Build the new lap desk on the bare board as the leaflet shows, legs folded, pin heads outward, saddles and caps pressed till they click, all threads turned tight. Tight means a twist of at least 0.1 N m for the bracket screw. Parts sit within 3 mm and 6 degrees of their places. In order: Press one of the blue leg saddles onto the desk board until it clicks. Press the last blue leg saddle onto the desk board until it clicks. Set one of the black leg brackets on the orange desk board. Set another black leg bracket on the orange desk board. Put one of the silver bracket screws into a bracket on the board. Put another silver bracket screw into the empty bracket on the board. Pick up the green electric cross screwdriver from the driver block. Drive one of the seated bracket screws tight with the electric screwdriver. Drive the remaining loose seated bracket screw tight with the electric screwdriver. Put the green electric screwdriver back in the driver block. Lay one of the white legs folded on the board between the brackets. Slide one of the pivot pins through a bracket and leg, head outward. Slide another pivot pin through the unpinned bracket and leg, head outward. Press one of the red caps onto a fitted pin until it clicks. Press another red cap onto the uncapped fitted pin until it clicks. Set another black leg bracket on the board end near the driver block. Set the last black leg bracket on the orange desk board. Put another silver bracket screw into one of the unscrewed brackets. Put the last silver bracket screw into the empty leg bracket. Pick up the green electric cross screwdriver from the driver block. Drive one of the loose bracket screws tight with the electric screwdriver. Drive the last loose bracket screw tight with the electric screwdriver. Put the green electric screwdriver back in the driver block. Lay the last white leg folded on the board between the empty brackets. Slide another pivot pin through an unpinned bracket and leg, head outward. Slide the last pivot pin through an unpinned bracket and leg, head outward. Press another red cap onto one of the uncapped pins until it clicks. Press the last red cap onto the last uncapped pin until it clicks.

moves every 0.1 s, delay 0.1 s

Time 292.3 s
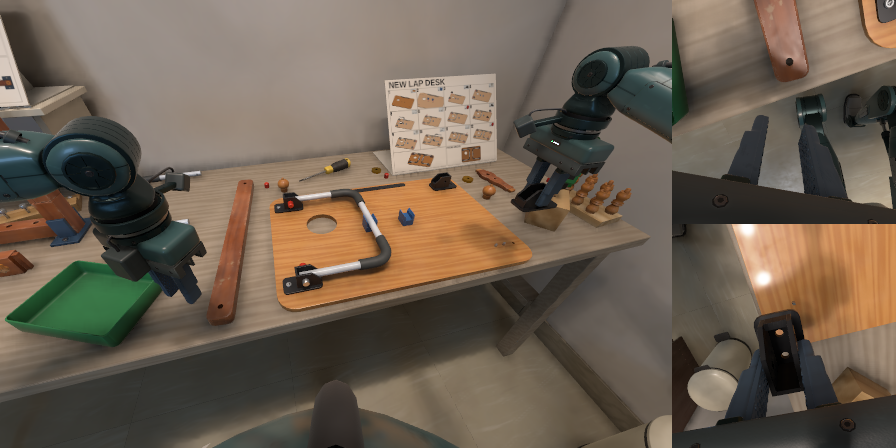C540 R599576357500600500480500598025e616540286 L445586309500600500595500468028e378528272 E500540

R504542485500498500500
R505554485499497500500
R503549490500496501500
R501531495
R501511498
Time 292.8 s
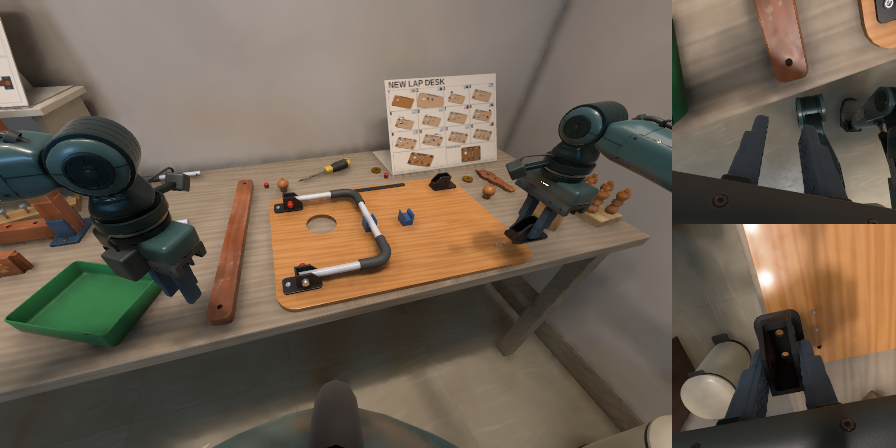C540 R601595352500600500476500597025e621547280 L445586309500600500595500468028e378528272 E500540

hold
hold
R500507515
R499515528499501499500
R498521528
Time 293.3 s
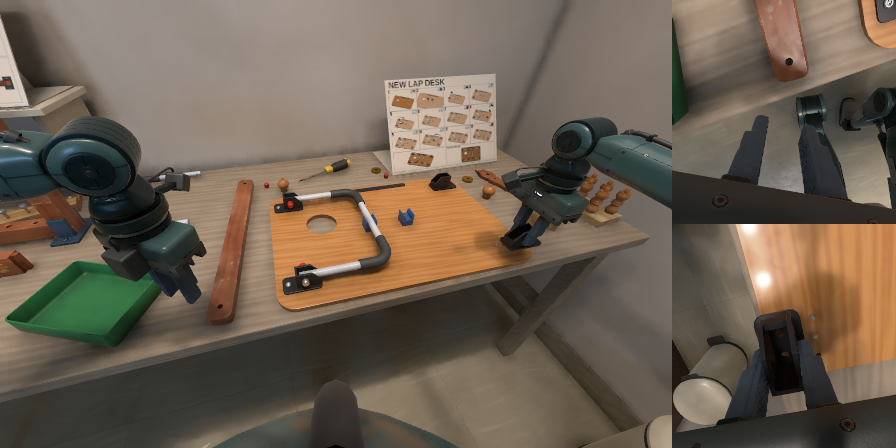C540 R601599355499600500476500597025e620549281 L445586309500600500595501468028e378528273 E500540

R500520519
R501516509
R500511503e498501502
R500508500
R500506500
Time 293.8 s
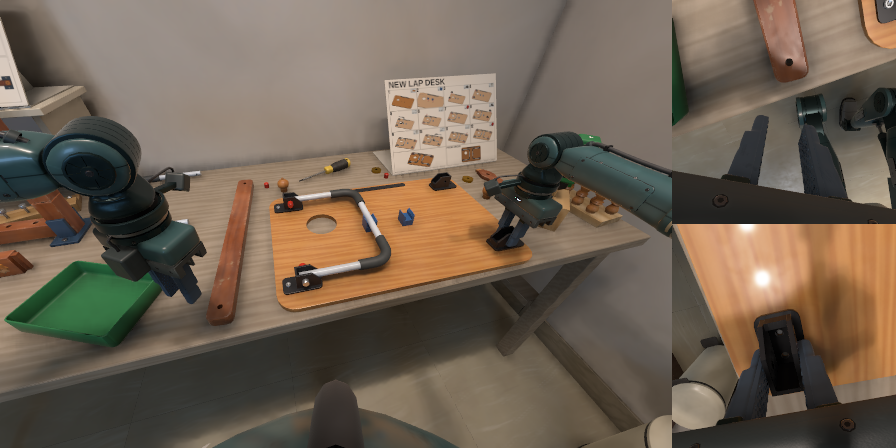C540 R601608362500600499476501597025e614552289 L445586309500600500595500468028e378528272 E500540

R500504500
hold
hold
R499501500500500499524
hold
R500501500
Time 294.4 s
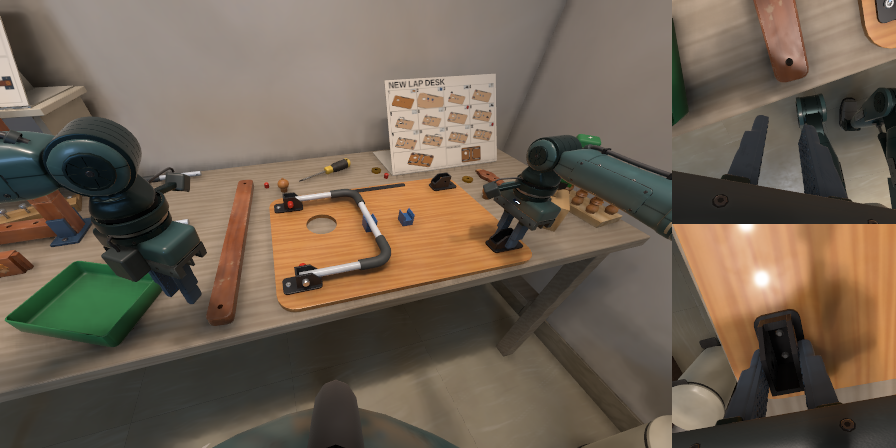C540 R601609362501600500476501597030e614552289 L445586309500600500595500468028e378528272 E500540

hold
hold
hold
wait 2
R500483500
R499467498500500500489
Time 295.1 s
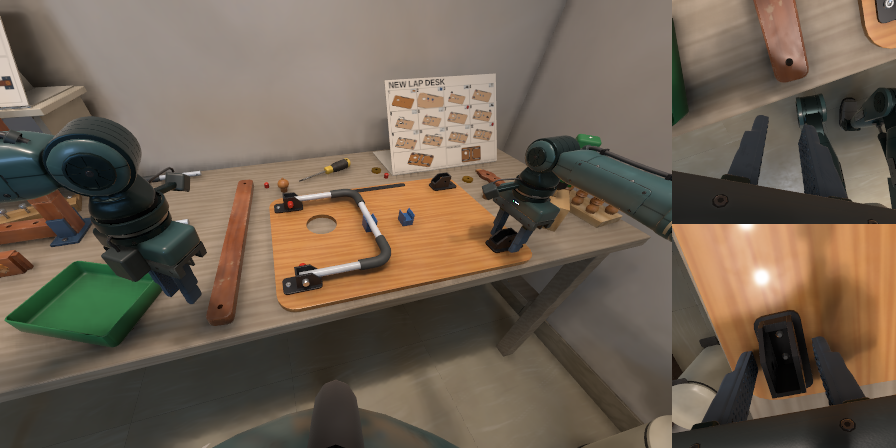C540 R601609362501600500476501597049e614552289 L445586309500600500595500468028e378528272 E500540

R493462489
R486469478500500500480
R480475470
R478479467500500500489
R476483466e514493482
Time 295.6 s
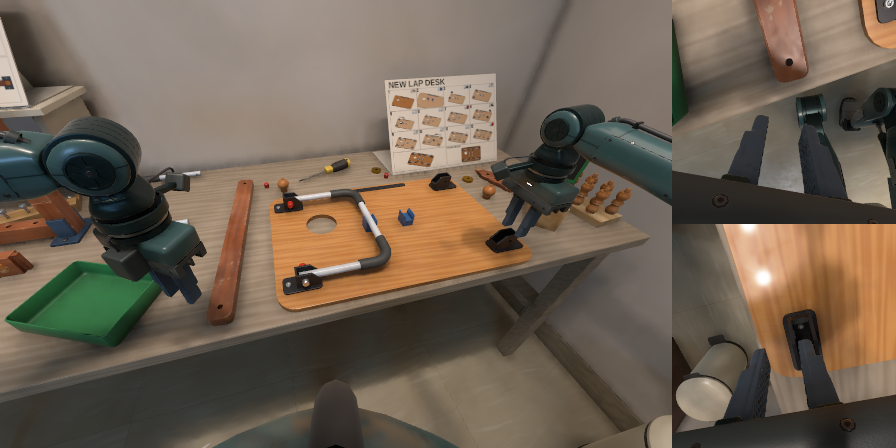C540 R595594354501600500476500597027e619547284 L445586309500600500595500468028e378528272 E500540

R476485465
R476487464499500501500
R478488466
R485493478
hold
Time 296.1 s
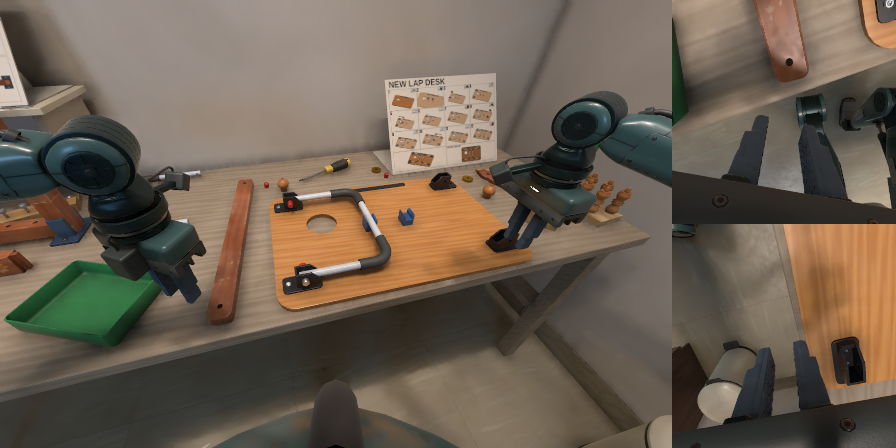C540 R583585336501600501476500597018e625544276 L445585309500600500595500468028e378528272 E500540

hold
hold
hold
hold
B500501500
B500502501
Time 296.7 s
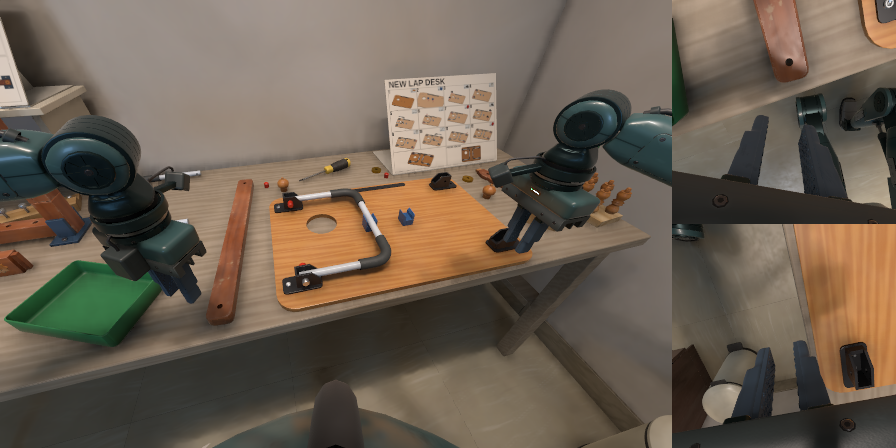C540 R582585334501600500476500597018e625544275 L445585309500600500595500468028e378528272 E500540

B501504503
B502507505
B502509506
B503511507
B503513509
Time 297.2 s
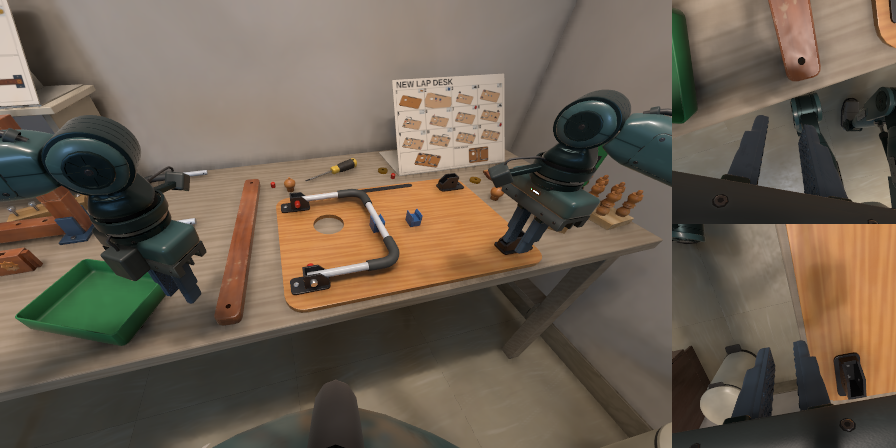C540 R582585334501600500476500597018e626544275 L445585309500600500595500468028e379528273 E500540

R500500500 B504515511
B504517512
B505520513
B506522515
B506524516
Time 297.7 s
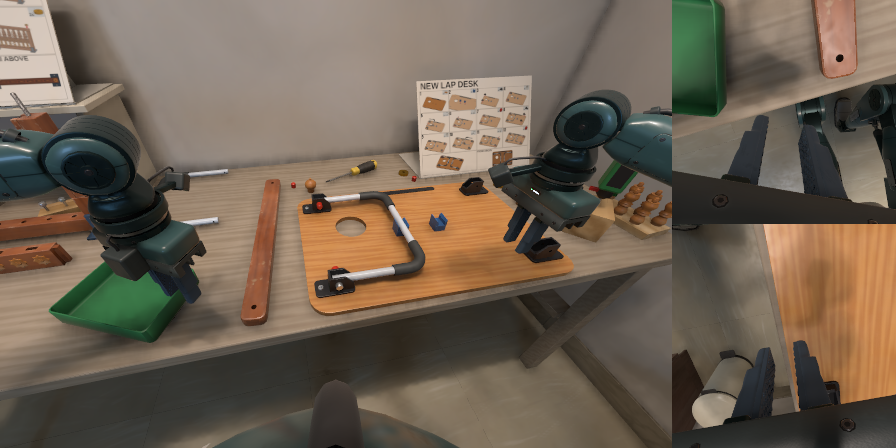C540 R582585334501600500476500597018e626544274 L445585309499600500595501468028e380528273 E500540

B506525517
B507527518
B508528520
B508530521
B508532522
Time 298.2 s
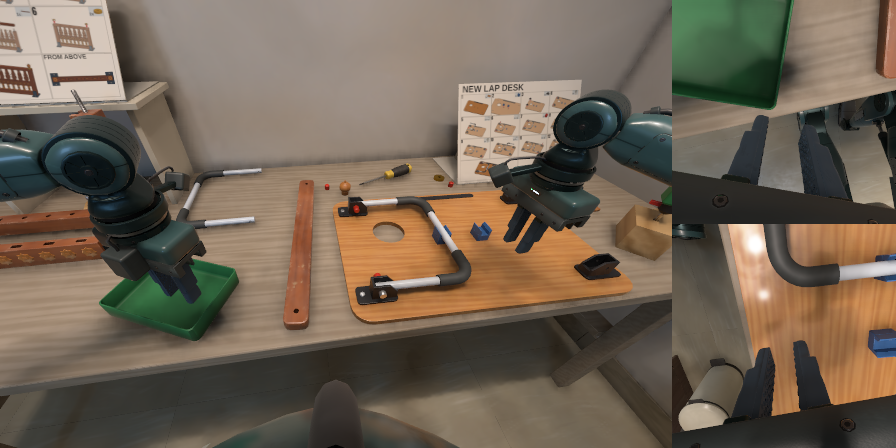C540 R582585334501600500476500597018e627544273 L445585309500600500595500468028e380528273 E500540

B508534523
B508535524
B509536525
B509537526
B509538526
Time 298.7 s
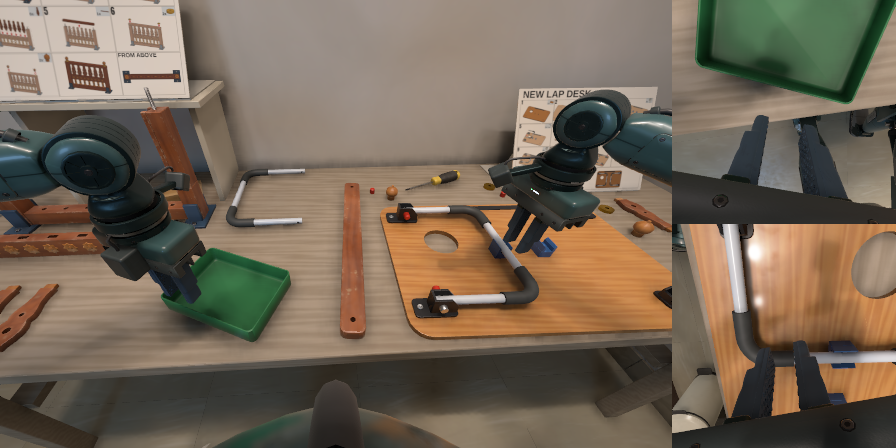C540 R582585334501600500476500597018e627544273 L445585309500600500595500468028e381528273 E500540

B509539527
B510540527
B510541528
B510541528
B510542529
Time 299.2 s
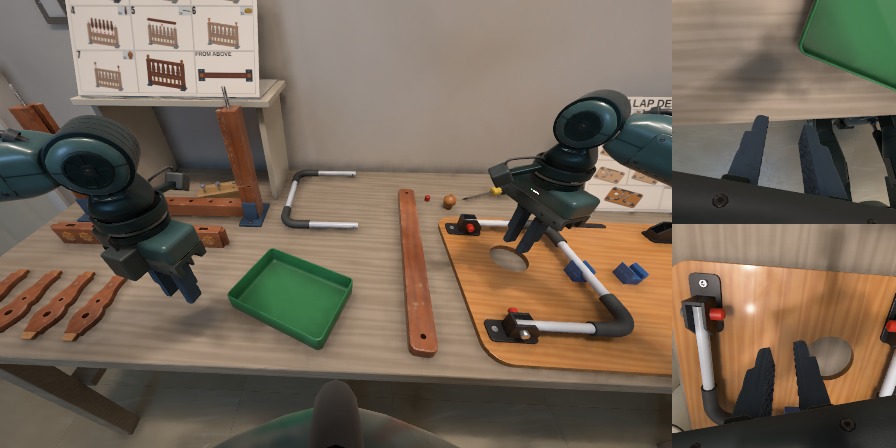C540 R582585334501600500476500597018e628544273 L445585309500600500595500468028e381528273 E500540

B510542529
B510542529
B510543529
B511543529
B511542529
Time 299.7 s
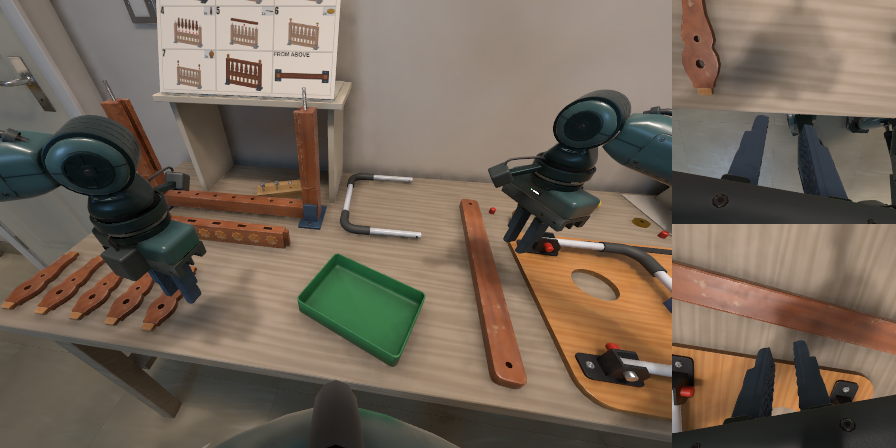C540 R582585334501600500476500597018e628544273 L445585309500600500595500468028e381528273 E500540

B510541529
B510541528
B510541528
B510541528
B509540527
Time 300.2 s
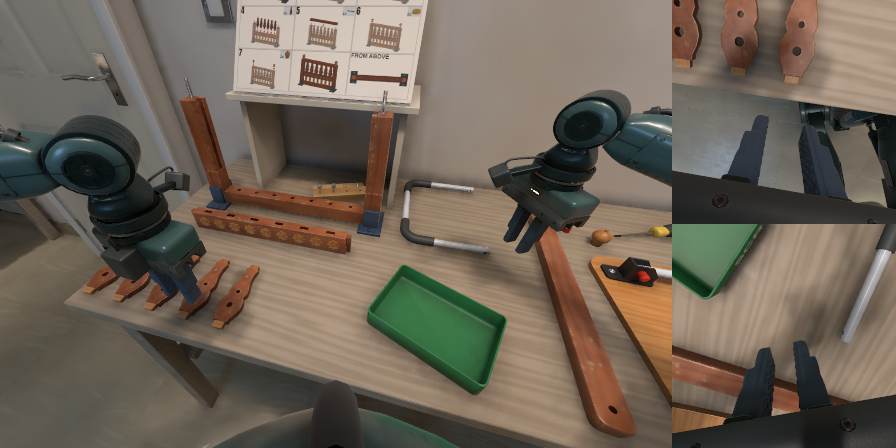C540 R582585334501600500476500597018e628544273 L445585309500600500595500468028e381528273 E500540

B509539527
B509538526
B509537525
B509535524
B509534523
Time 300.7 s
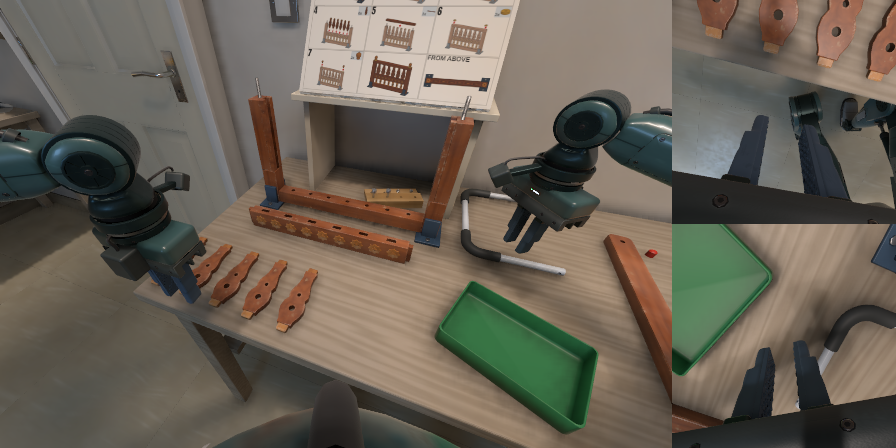C540 R582585334501600500476500597018e627544273 L445585309500600500595500468028e381528273 E500540

B508532522
B507531521
B507529521
B507528520
B507526518
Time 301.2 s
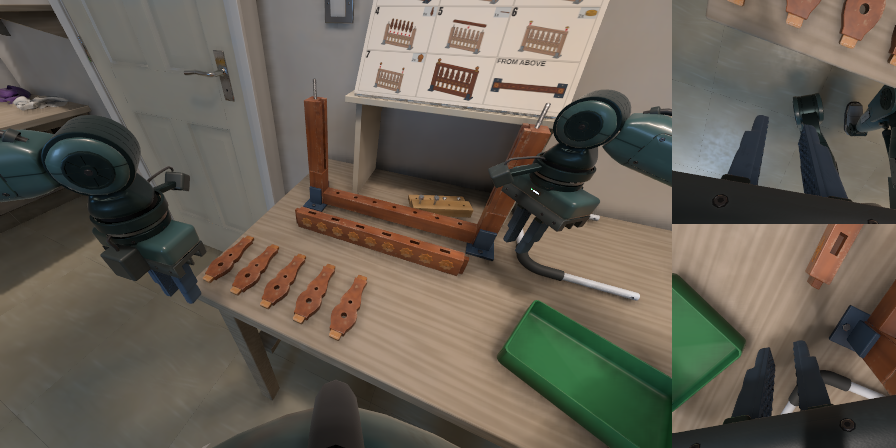C540 R582585334501600500476500597018e627544274 L445585309500600500595500468028e380528273 E500540

B506525516
B506523515
B505521514
B505518513
B504516512
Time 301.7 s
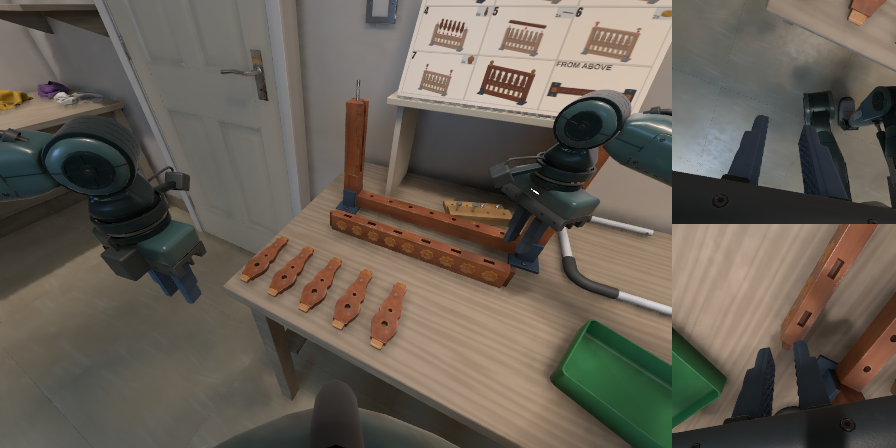C540 R582585334501600500476500597018e626544274 L445585309500600500595500468028e380528273 E500540

B504514510
B503512508
B503510506
B502507505
B501505504
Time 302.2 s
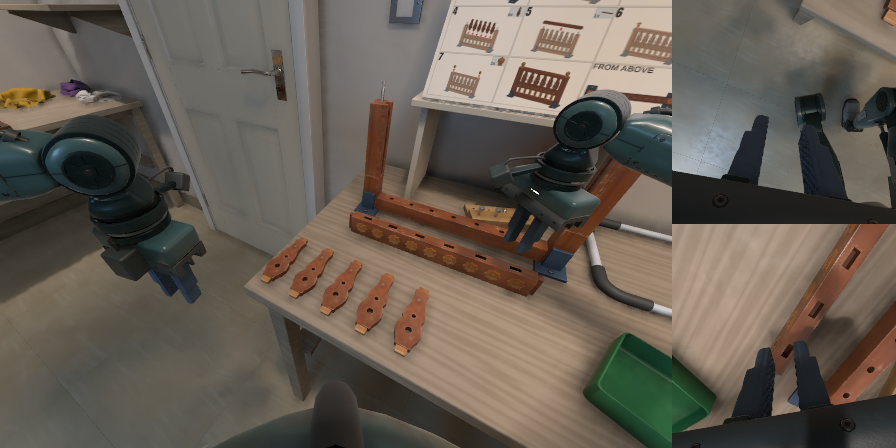C540 R582585334501600500476500597018e625544275 L445585309500600500595500468028e379528272 E500540

B501503503
hold
hold
hold
hold
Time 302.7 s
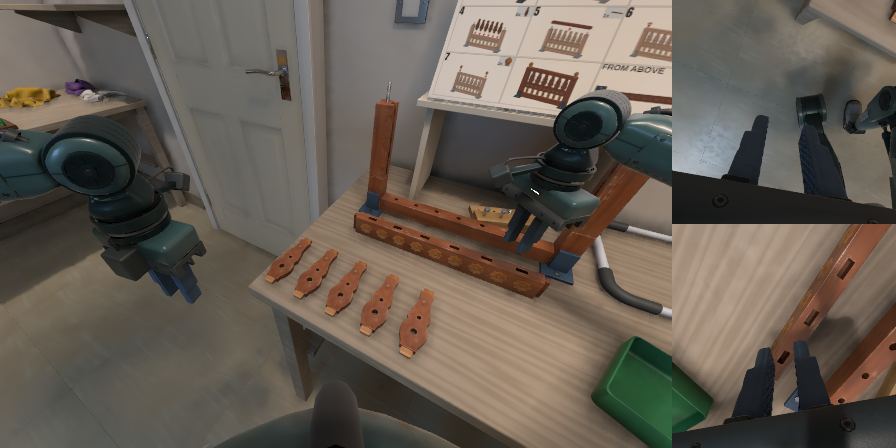C540 R582585334501600500476500597018e625544275 L445585309500600500595500468028e378528272 E500540

hold
R507499518506499495500
R514497535511497490500
R515496542514496487500
R515496539514496486500
R514496536514496486500
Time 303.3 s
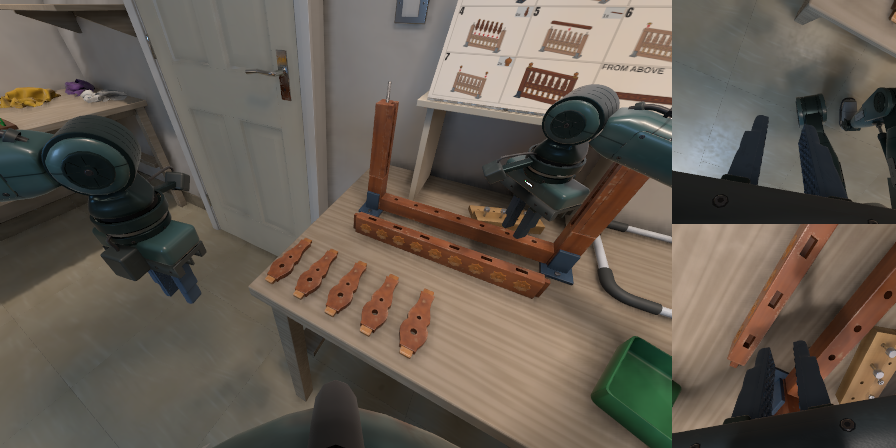C540 R586584345512598512473491596018e622544279 L445585309500600500595500468028e378528272 E500540

R514496535514497486500
R513496533514496487500
R514497531514496487500
R514499530514497486500
R514500530513497486500e496500505
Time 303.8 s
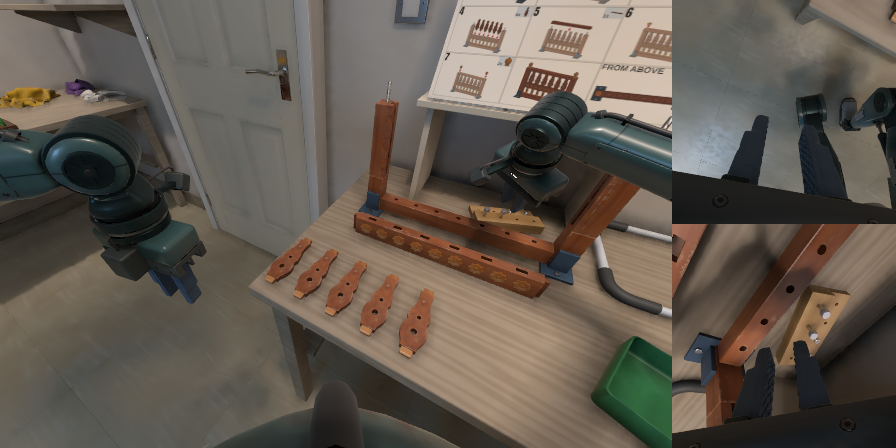C540 R594582363533587537463476590018e619544283 L445585309500600500595500468028e378528272 E500540

R514501530513497485500
R514501530513497485500
R514503528513497486500
R515504526513497486500
R514506523513498485500
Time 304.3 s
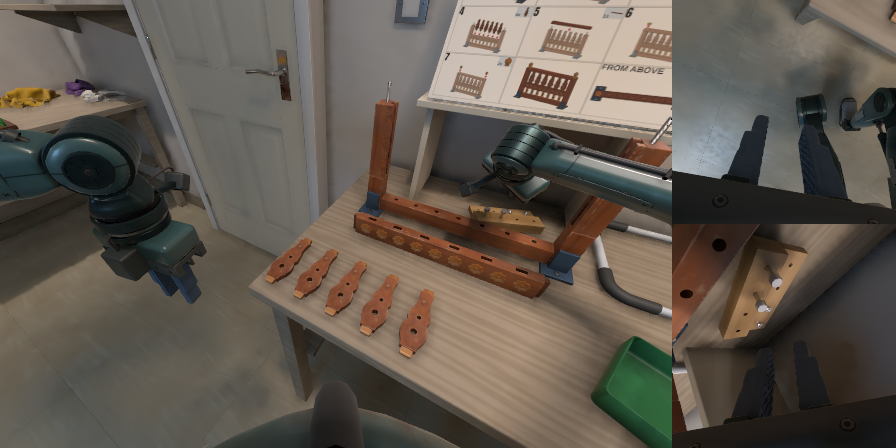C540 R601582379551565557451468581018e616546286 L445585309500600500595500468028e378528272 E500540

R514508520511498486500
R515515514503497490500
R515521508494496495500
R514525503487497500500
R512525500483497503500
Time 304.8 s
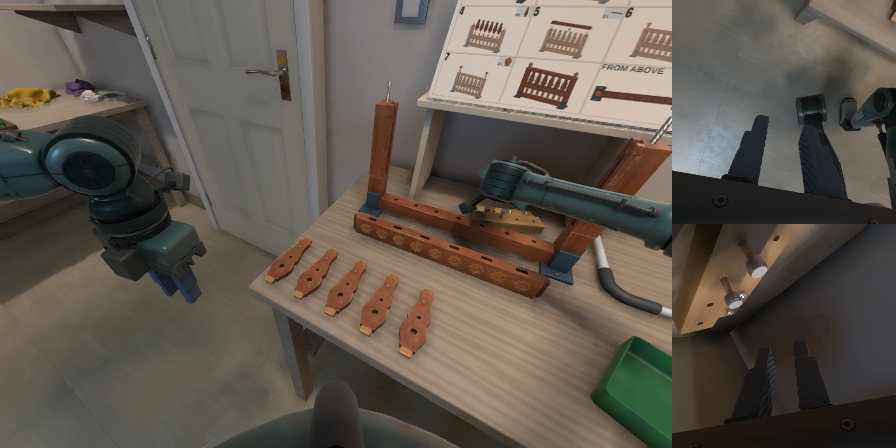C540 R609589388559548565440471575018e614550288 L445585309500600500595500468028e378528272 E500540

R510523499481497504500
R508520499481497504500
R503514501482497505500
R499509502483497504500
R498504502489498503500
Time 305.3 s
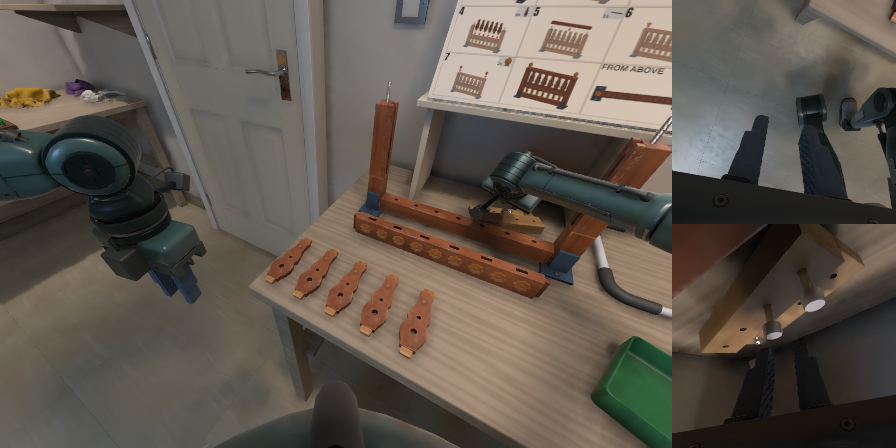C540 R614600388552570549438492578018e611550291 L445585309500600500595500468028e378528272 E500540

R499501500
hold
hold
R508508504500500499500
R516515508
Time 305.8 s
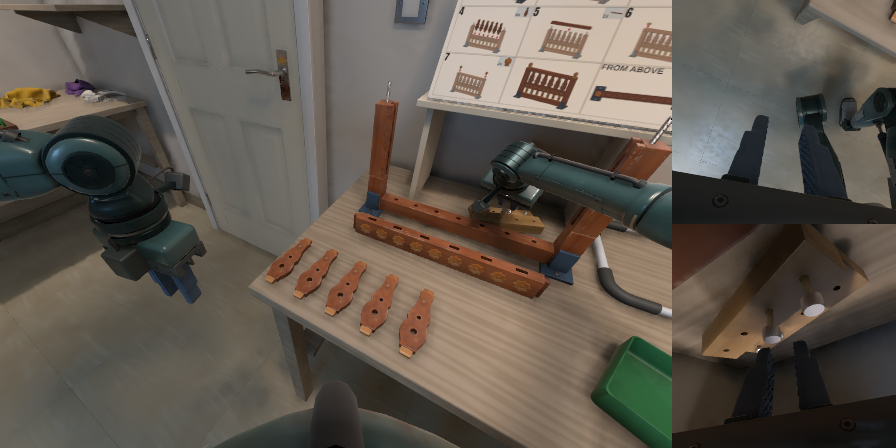C540 R613601388549576543436498577018e608550294 L445585309500600500595500468028e378528272 E500540

R518518510
R514514510500500499500
R511511508
R509511506
R506506504
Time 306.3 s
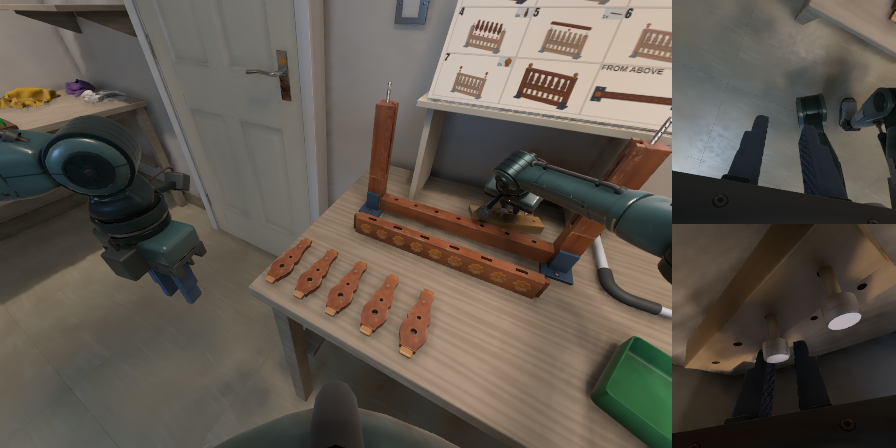C540 R621608393550575542436499577018e604554297 L445585309500600500595500468028e379528273 E500540

hold
hold
hold
hold
hold
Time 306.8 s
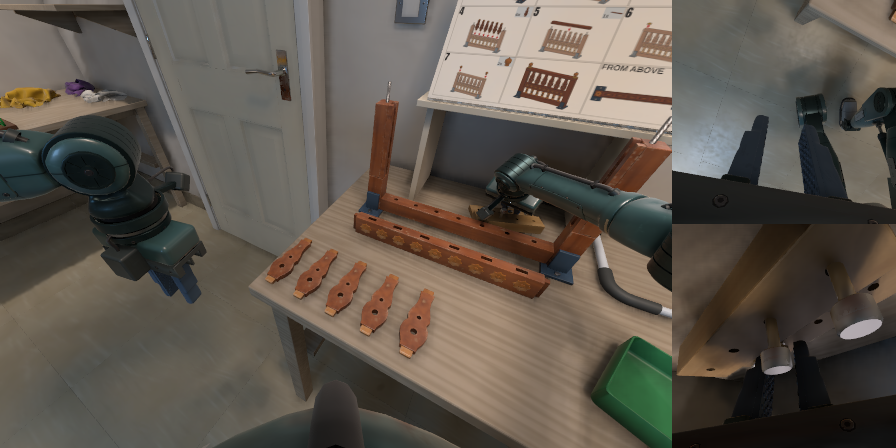C540 R622610393550575542436499577018e603554297 L445585309500600500595500468028e378528272 E500540

hold
hold
hold
hold
R500500500500500500482
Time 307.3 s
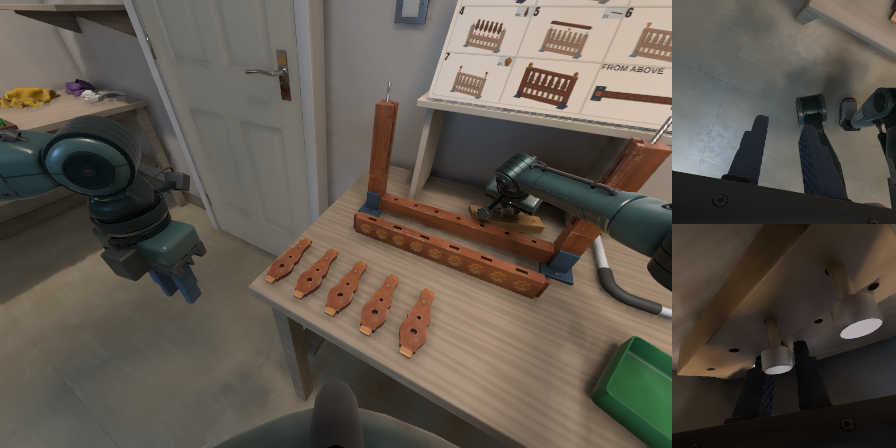C540 R622610393550575542436499577018e603554297 L445585309500600500595500468028e378528272 E500540

hold
hold
hold
hold
hold
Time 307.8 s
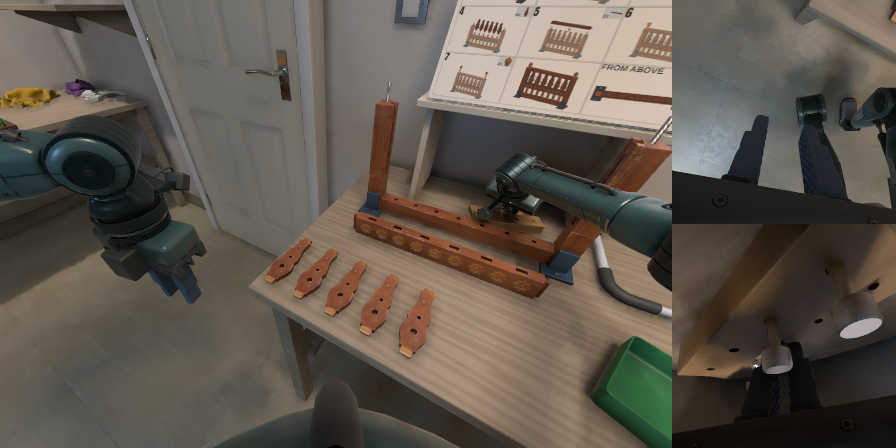C540 R622610393550575542436499577009e603554297 L445585309500600500595500468028e378528272 E500540

hold
R500496500
R500492500
R500489500
R500488499501500500500e505491497
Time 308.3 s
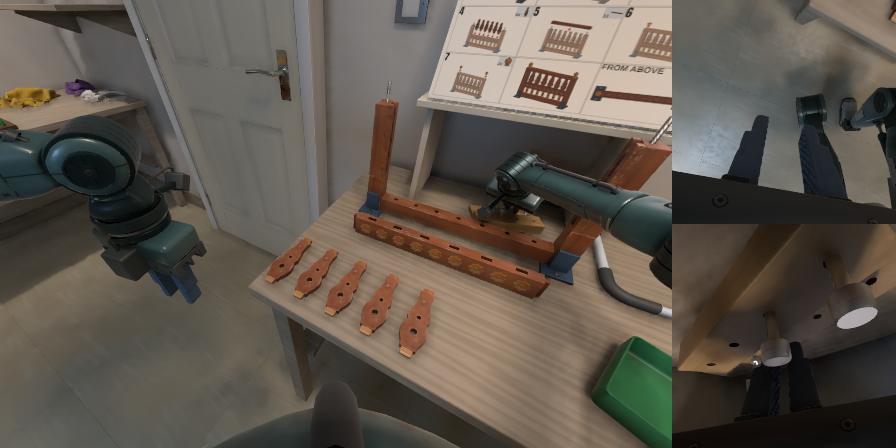C540 R622608393550575542436499577009e603554297 L445585309500600500595500468028e378528272 E500540

R502487490506502497500
R504486481511504493500
R502485476515504491500
R497483478516504491500
R490481481516504490500
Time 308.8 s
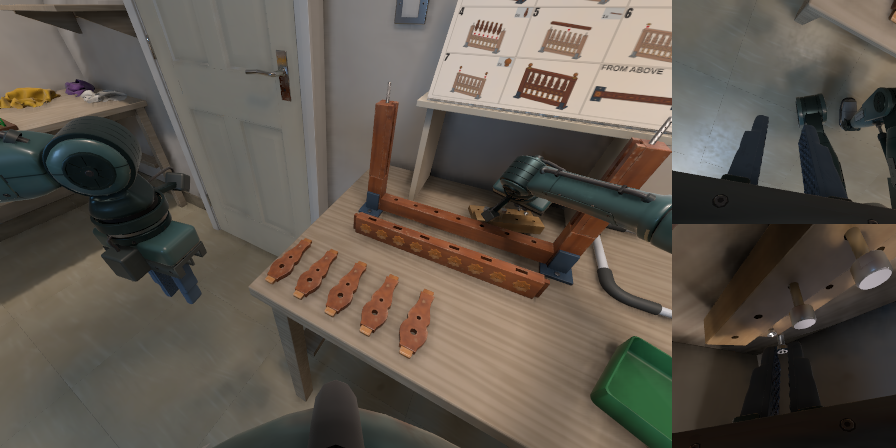C540 R623601387558564550439493579009e613551290 L445586309500600500595500468028e378528272 E500540

R485480483516505490500
R483479484516505490500
R483479484516505491500
R483480484517505492500
R483481484516506495500
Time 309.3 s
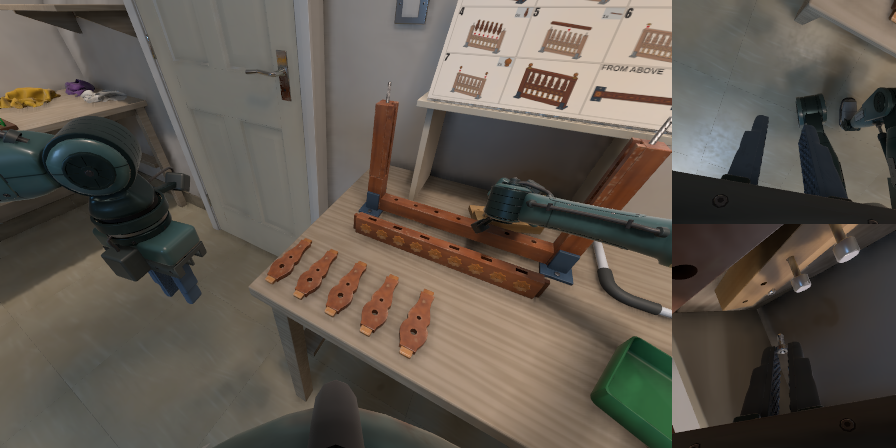C540 R616590378571537560443480580009e617551285 L445586309500600500595500468028e378528272 E500540

R485486486513506503500
R487491488511506511500
R488495489510506516500
R488496489509507517500e501499499
R488496488509507516500e500499500
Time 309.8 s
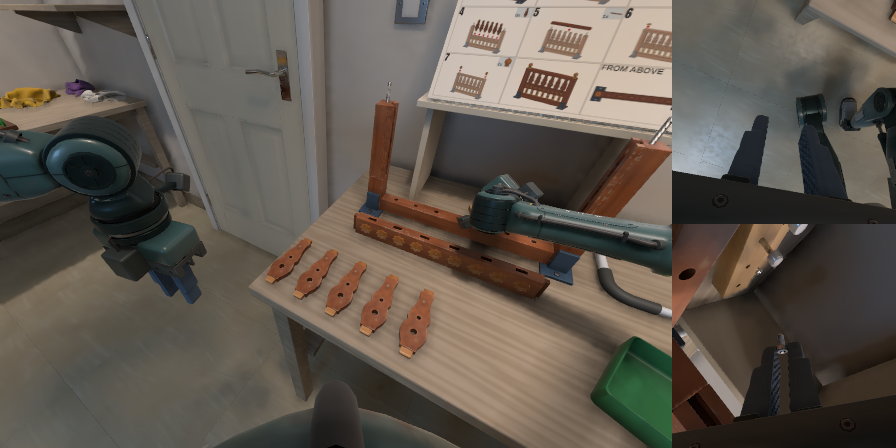C540 R608584370575529559455457578009e617553285 L445586309500600500595500468028e378528272 E500540

R487495488509507515500e500500500
R486496488508508516500e500502500
R486496488508508516500e499501501
R486497487508509515500
R486497487508509515500
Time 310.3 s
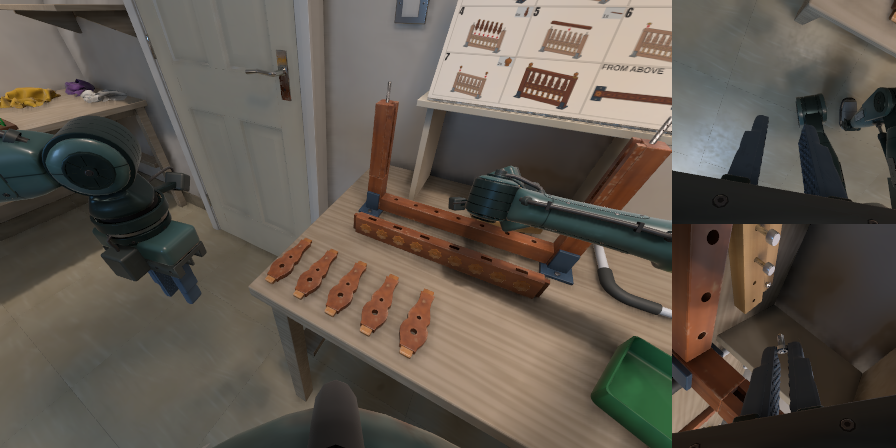C540 R601581364573542555482435574009e617553285 L445585309500600500595500468028e378528272 E500540

R486497488508509515500
R486497488508510515500
R486498487508511514500
R486498487508511514500
R487498488508511514500
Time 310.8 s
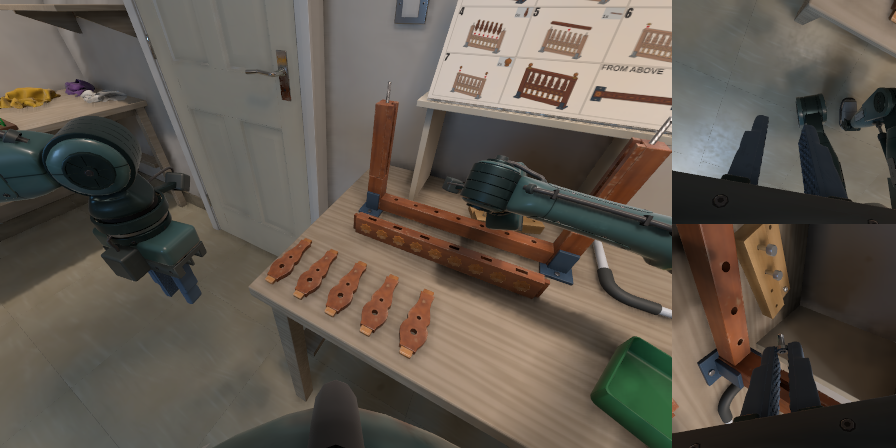C540 R594580357569553549513424563009e616555286 L445586309500600500595500468028e378528272 E500540

R487499489507511514500e497502503
R488499489507512514500e498493504
R489499490507511513500e499484504
R494499494504507508500
R498500498501503503500
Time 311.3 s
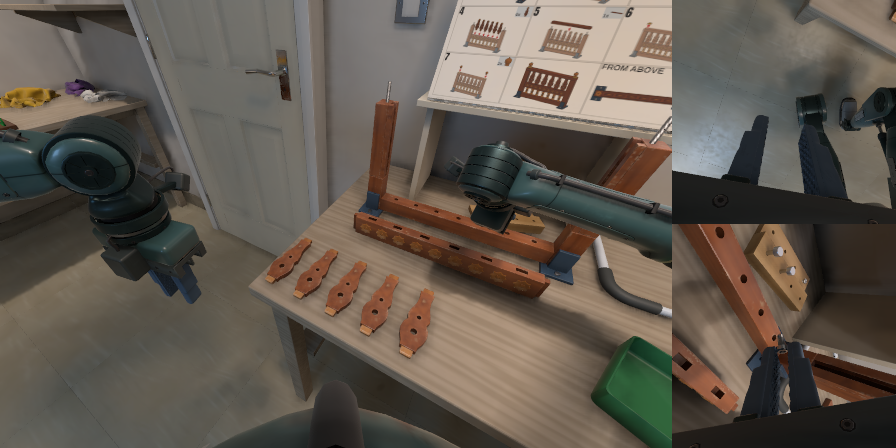C540 R587579351564563544544423546009e614553288 L445585309500600500595500468028e378528272 E500540

hold
hold
R496500496503505505500e500493501
R491500492506510511500e499489502
R489499490507513513500e498487503
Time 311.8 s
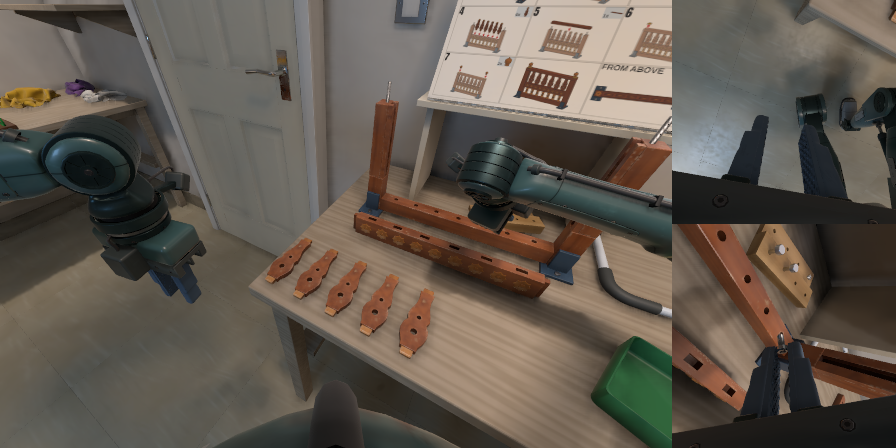C540 R586579350563565542550424542009e614551288 L445585309500600500595500468028e378528272 E500540

R489500491506514513500e500489502
R490500491506514513500e499493502
R490500492506514513500e498495502
R491500492505514512500e498495502
R491501493505514512500e498492502
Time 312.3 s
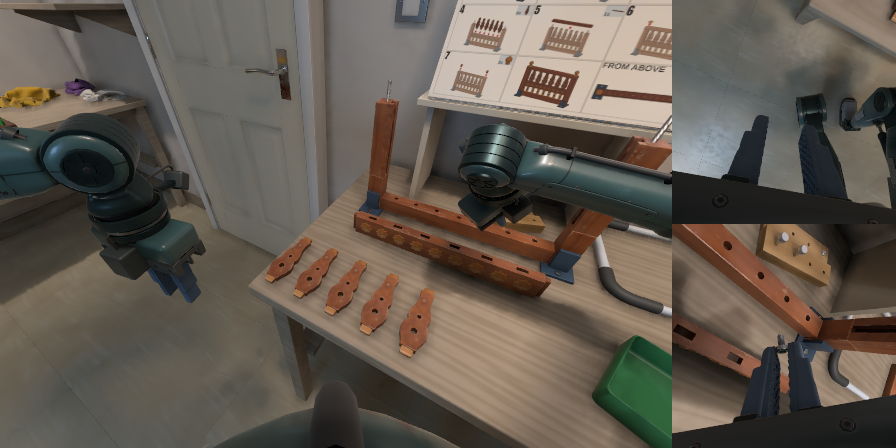C540 R580579345556574536574435518009e614546289 L445585309499600500595500468028e378528272 E500540

R491502493505515512500e500490501
R492501494505515512500e500486500 Le500498500
R492502494504515511500e501485499
R493502494504516511500e500484499
R493501495504516511500e502484497
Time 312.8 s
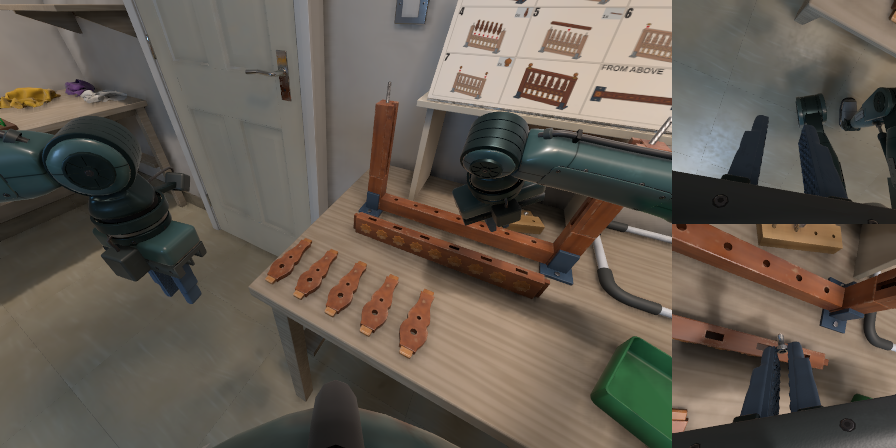C540 R576580342548583529587452491009e614541289 L445586309500600500595500468028e378528272 E500540

R493501495504516511500e501484497
R493502495504516511500
R493502495503516510500
R494503496502517510500
R494502496502517510500
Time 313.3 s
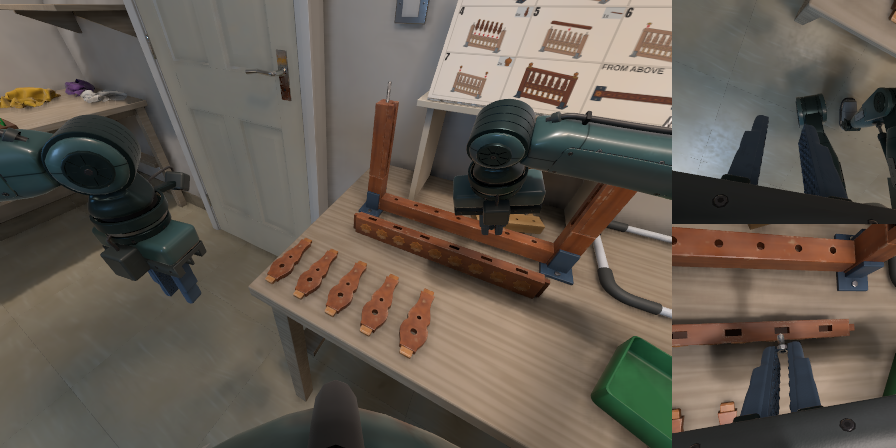C540 R572581339539589522588471462009e614535288 L445585309500600500595500468028e378528272 E500540

R493502496503517510500
R494503496502517509500
R494503497501517509500
R494503497501517509500
R493502497501517509500e502500498
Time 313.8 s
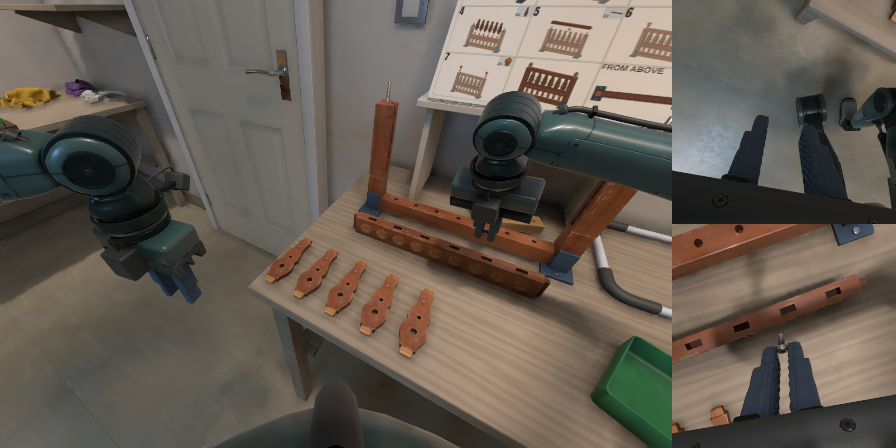C540 R569582337529595515575487436009e615538288 L445585309500600500595500468028e378528272 E500540

R493502497501517509500
R494502497500517509500
R494504496499518509500
R493503497499518508500
R493503497499518508500
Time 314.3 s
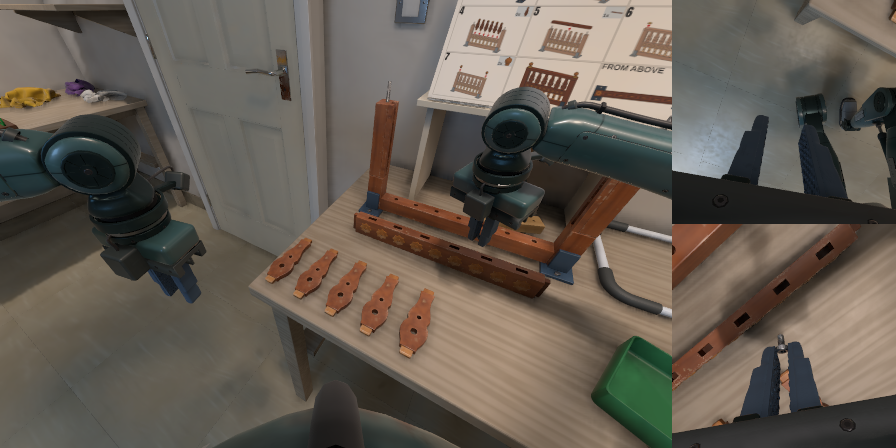C540 R565583336516598508552498415009e616539287 L445585309500600500595500468028e378528272 E500540

R493503497498517508500
R493503497498518508500
R492503496498518507500
R493504496498517507500
R496502498499510504500
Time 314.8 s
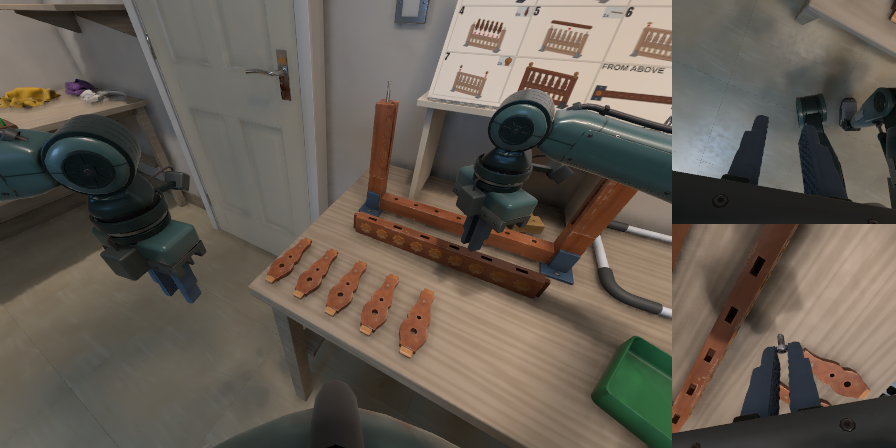C540 R561585334504600502522501402009e616541286 L445585309500600500595500468028e378528272 E500540

hold
R499500500500500500500
hold
hold
B500499499
B500497498
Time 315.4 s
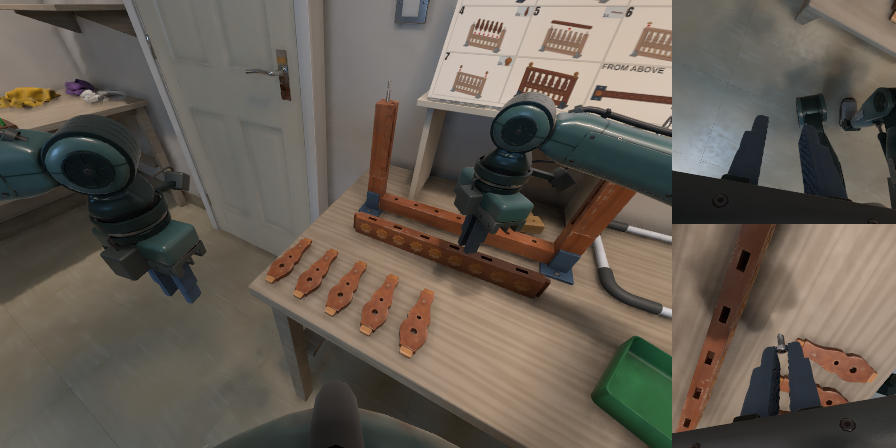C540 R560585334500600500513500401009e617542286 L445585309500600500595500468028e378528272 E500540

B499495497
B499493496
B498491494
B498489493
B498487492
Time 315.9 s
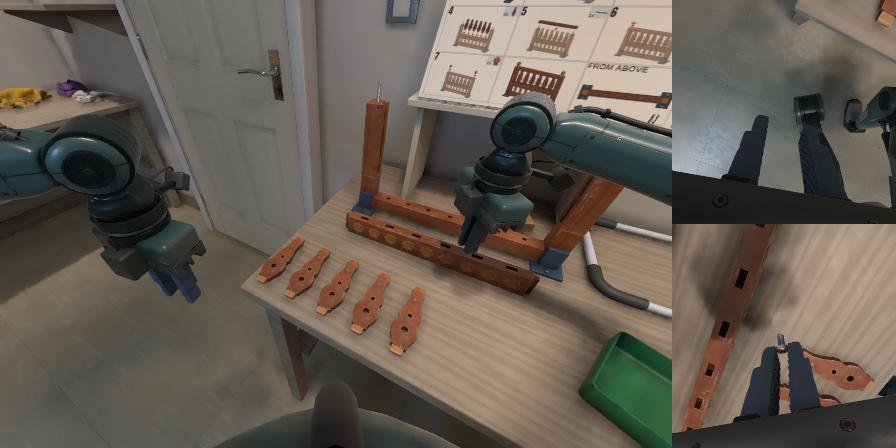C540 R560585333500600500513500401009e616542286 L445585309500600500595500468028e378528272 E500540

B498485491
B497483489
B496481488
B496479487
B496477486
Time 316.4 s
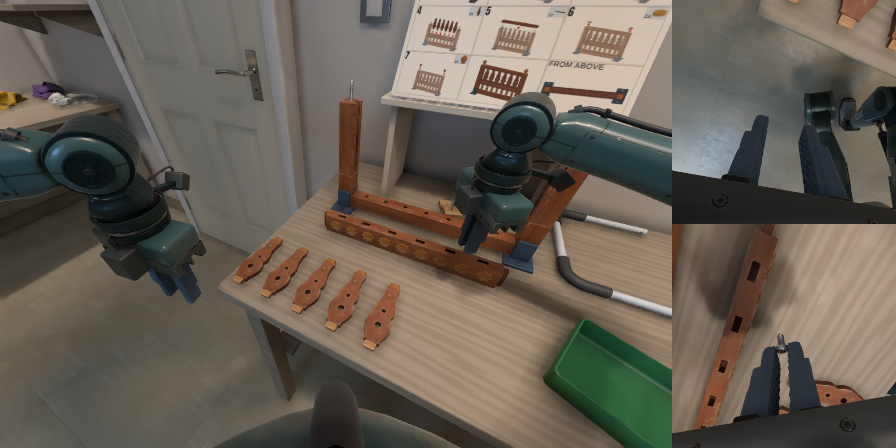C540 R560585334500600500513500401009e615542287 L445585309500600500595500468028e377528272 E500540

B496475485
B496474484
B495473483
B495471481
B494469481
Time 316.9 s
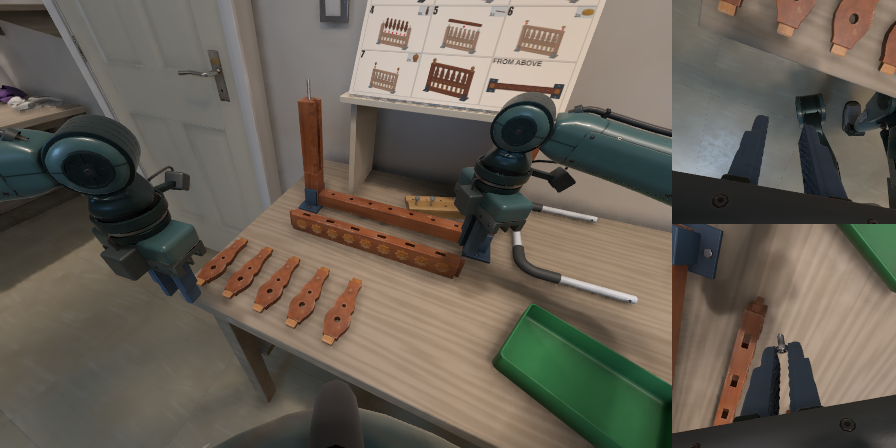C540 R560585333500600500513500401009e615542287 L445585309500600500595500468028e377528272 E500540

B494468480
B494467479
B494466478
B494464478
B493463477
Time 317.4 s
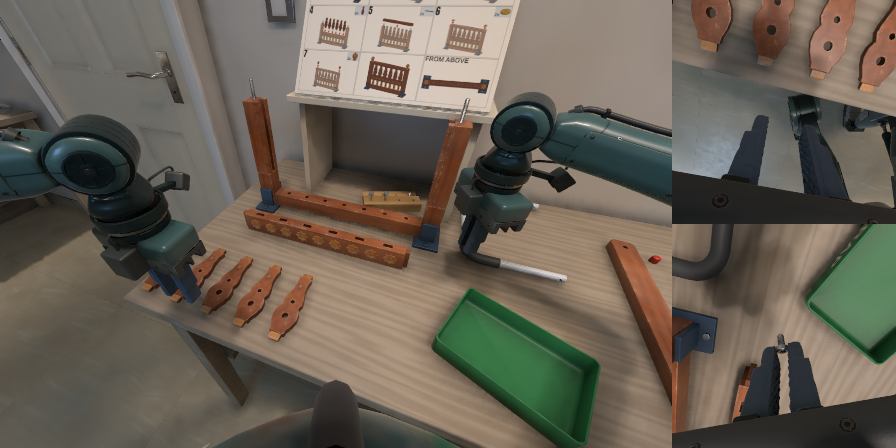C540 R560585333500600500513500401009e614542287 L445585309500600500595500468028e376528272 E500540

B493462476
B493462476
B493461475
B493460475
B493459474
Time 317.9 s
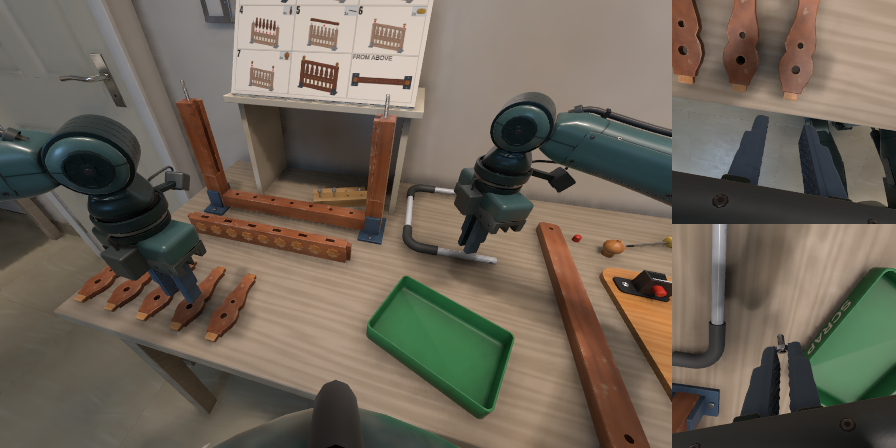C540 R560585333500600500513500401009e614542287 L445585309500600500595500468028e376528271 E500540

B492459474
B492458474
B492458474
B493458474
B492458474
